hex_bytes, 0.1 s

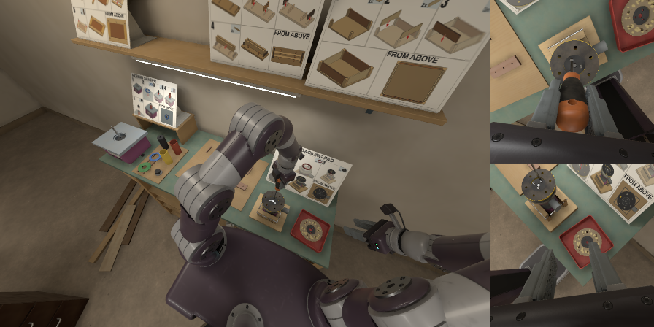R 380 595 171, -29 82 49, 87 1 50, 44. L 156 647 382, 0 100 1, 42 0 -91, 33. Base. Camera 975, 0 80 61, 100 0 0

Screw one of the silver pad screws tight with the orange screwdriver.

8008008008008008008877FA7FD8077FE7FD9F1FEF800800800
